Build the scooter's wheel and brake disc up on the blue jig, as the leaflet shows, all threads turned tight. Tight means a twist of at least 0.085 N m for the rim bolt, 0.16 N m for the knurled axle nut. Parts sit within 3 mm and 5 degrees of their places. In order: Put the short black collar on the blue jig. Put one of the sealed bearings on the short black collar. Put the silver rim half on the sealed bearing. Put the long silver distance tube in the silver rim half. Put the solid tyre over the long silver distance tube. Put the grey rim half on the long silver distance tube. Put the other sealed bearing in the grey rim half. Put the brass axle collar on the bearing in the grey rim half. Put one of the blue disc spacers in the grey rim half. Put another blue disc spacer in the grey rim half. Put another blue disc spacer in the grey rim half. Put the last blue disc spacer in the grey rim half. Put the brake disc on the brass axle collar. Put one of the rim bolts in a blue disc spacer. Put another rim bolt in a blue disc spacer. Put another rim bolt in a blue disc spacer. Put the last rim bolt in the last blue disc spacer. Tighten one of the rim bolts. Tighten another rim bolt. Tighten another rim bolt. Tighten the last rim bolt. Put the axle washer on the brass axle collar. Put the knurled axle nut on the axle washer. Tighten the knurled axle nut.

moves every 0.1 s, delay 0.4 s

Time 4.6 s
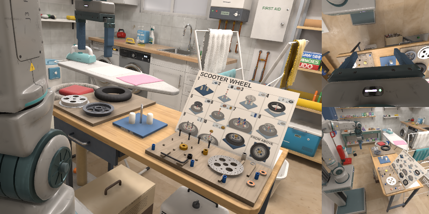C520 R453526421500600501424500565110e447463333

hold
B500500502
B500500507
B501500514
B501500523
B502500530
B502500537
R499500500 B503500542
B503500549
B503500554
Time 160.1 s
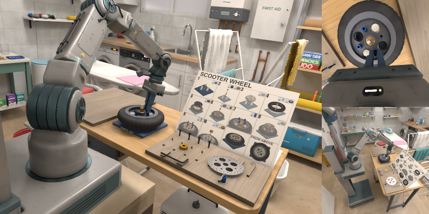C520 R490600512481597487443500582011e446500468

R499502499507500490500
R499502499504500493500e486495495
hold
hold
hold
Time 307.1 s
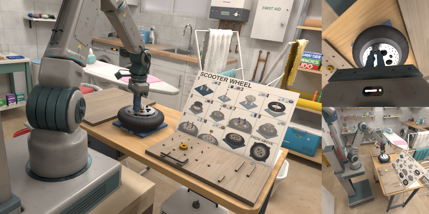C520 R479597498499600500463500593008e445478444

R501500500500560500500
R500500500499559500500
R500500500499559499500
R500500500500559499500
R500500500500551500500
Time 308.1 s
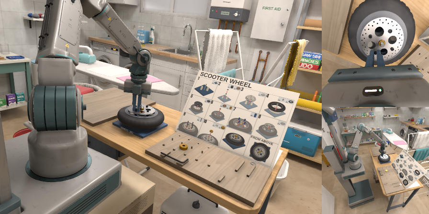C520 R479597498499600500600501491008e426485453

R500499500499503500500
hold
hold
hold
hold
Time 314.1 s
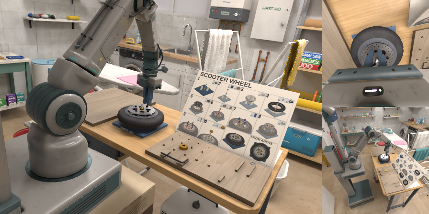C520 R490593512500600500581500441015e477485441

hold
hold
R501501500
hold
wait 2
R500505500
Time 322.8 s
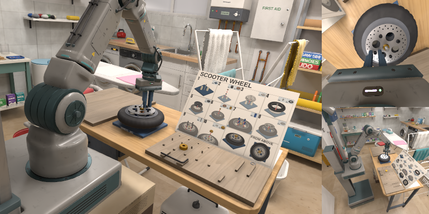C520 R490597512500600500419500441015e464484448

R500500500501440501500
R500500500500440501500
R501500500500441500500
R500500500500441500500e514504494
R499500499500441500500
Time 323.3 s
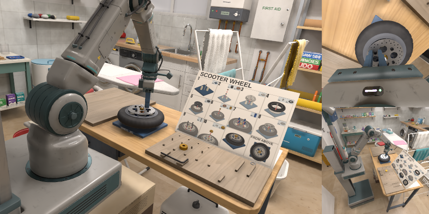C520 R490596512500600500512500401015e472485444

R500500500500453500500e517506493
R501500500500476501500
hold
R499500500
hold
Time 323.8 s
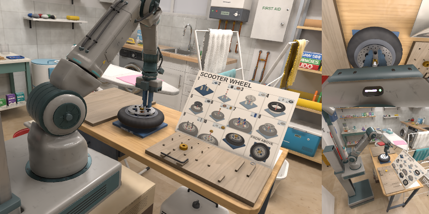C520 R490596512500600500592499461015e481487441

hold
hold
R500501500
hold
hold
hold
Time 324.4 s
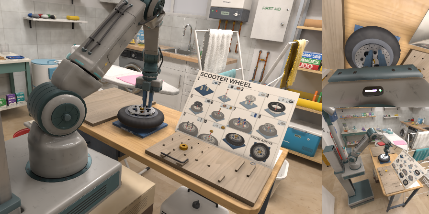C520 R490596512500600500596500472015e484489439

R500500500500500500485
hold
hold
hold
R500500500500503500500
R500500500500523500500
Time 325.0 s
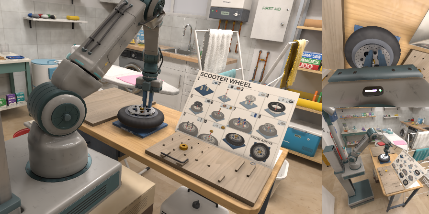C520 R490597512500600500596500472009e484489439

R500500500500545499500
R500500500500557499500
R500500500500559499500
R500500500500559500500
R500500500500559500500
R500500500499559499500
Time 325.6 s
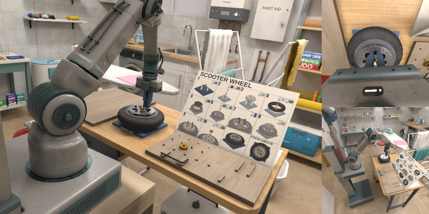C520 R490597512500600500582500443009e482488440

R500500500499559499500
R500500500499560500500
R500500500500560500500
R500500500500559500500
R500500500500559500500
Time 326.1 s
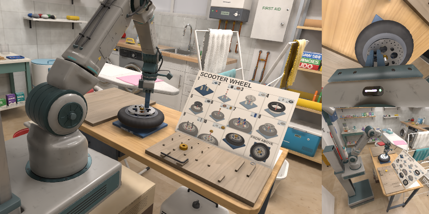C520 R490597512500600500491500400009e473485444

R500500500499559500500
R500500500499559500500
R500500500499559500500
R500500500500559499500e480501509
R500500500500559499500
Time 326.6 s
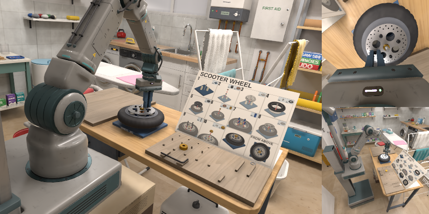C520 R490597512500600501409500459009e464484447

R500500500500560499500
R500500500500560500500
R500500500500559500500
R500499500500559500500
R500499500500559500500
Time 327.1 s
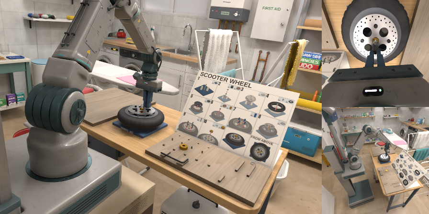C520 R490597512500600500420500560009e455485452

R500499500500559500500
R500499500500559500500
R500499500500559499500
R500499500499559499500e478510511
R500499500500559500500
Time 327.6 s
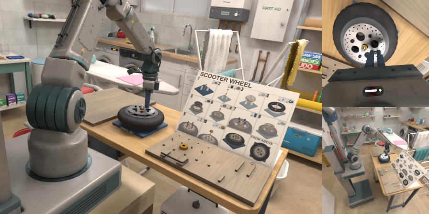C520 R490597512500600500513500599009e447487456

R500499501500560500500
R500499500500560499500
R500499500500559499500
R500499500500559499500
R501499500500555500500
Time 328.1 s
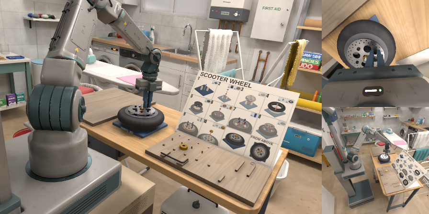C520 R490597512500600500593500537009e437491461

R501499500500536500500
hold
R501499500500502499500
hold
R500499500500500500510
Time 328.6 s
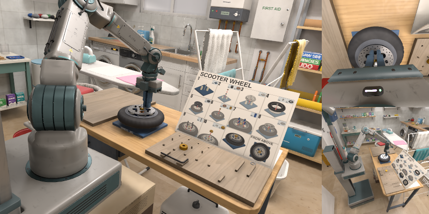C520 R490597512500600500579501438009e429497466

R500499500500500500507
R500500500500496500500
R500500500500476500500
R500500500500454500500
R500500499500442500500e514489492
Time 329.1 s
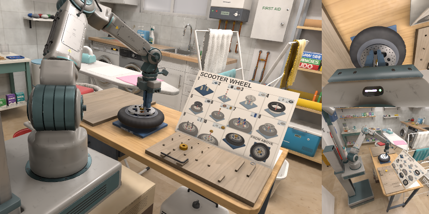C520 R490597512500600500570500429019e428498466

R500500499500440500500
R500500500500440500500
R501500500500439500500
R501500500500439500500
R500499500500440501500
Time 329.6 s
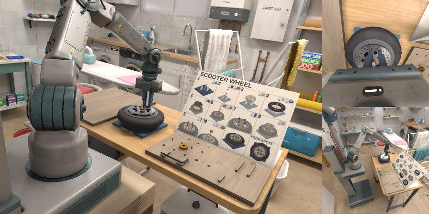C520 R490597512500600500597500475016e432494464

R500499500500440501500
R500499500500440500500
R499500500500440500500
R500500500500440501500
R501500499500439501500
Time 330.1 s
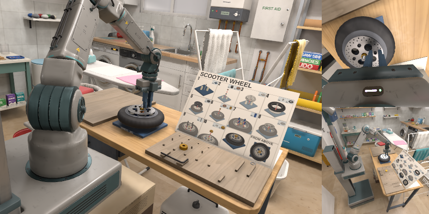C520 R490597512500600500568500574016e441489459

R501500499500439500500
R499500500500440500500
R499500500500440501500
R500500500500440501500
R501500500500440500500e514499493
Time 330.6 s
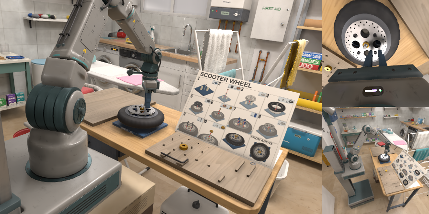C520 R490597512500600500467500594016e451486454

R500500500500440500500
R500500500500440500500
R500499500500440501500
R500499499500439501500
R500500500500439500500
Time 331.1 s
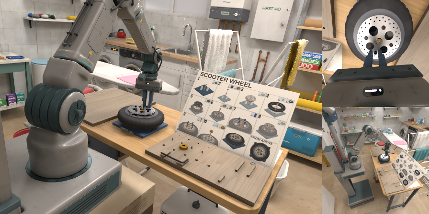C520 R490597512500600500401500516016e459484450

R500501500501440500500
R500500500500440501500
R500500500500440500500
R500500500500440500500
R500500500500440501500e515503494
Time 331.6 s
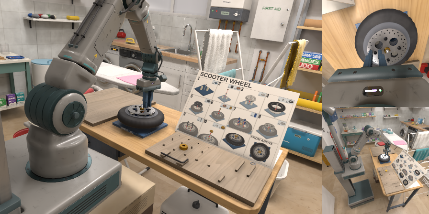C520 R490597512500600500440500420016e468485446

R501500500500440501500
R500500500501443500500
R500500499501463500500
hold
R500500500
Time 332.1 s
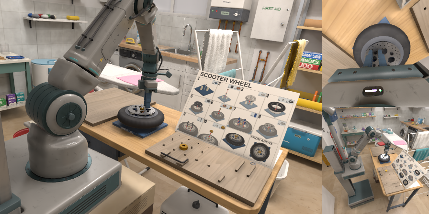C520 R490597512500600500542500409016e477486442

hold
hold
R500500500500500500500
R500500500500500500485
hold
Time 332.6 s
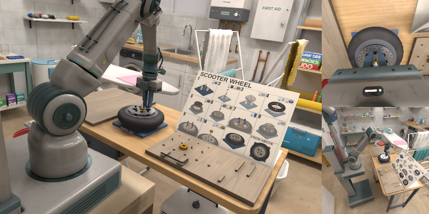C520 R490597512500600500583500444016e481487440

hold
hold
R500500500500513500500
R500500500500536500500
R500500501499554500500
R500500501499560500500
